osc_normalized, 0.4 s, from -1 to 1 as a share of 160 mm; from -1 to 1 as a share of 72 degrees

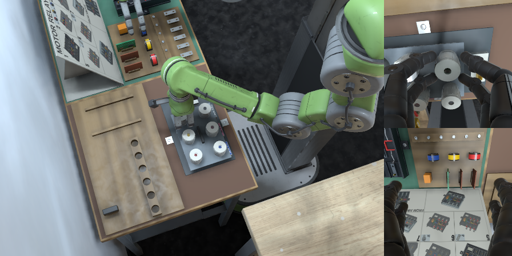R 415 -331 208, 0 0 -100, 0 100 0, 126, tips 18 -74 147, 18 74 147, -18 74 147, -18 -74 147. L 363 -11 71, 0 0 -100, -11 -99 0, 32, tips 19 24 147, 18 -24 147, -18 -24 146, -18 24 147. Base. Camera 513 488 1261, -13 -35 -93, -94 33 1

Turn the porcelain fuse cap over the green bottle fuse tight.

[0.000, 0.000, 0.000, 0.000, 0.000, 0.000, -1.00, 0.000, 0.000, 0.000, 0.000, 0.000, 0.000, 0.000, 0.000, 0.000, 0.000, 0.000, 0.000, -0.007, -0.001, 0.009, 0.000, 0.000, 0.674, 0.50, 0.000, 0.000, 0.000, 0.000, 0.000, 0.000, 0.000, 0.000, 0.000, 0.000, 0.000, 0.000, 0.000, 0.000, 0.000]
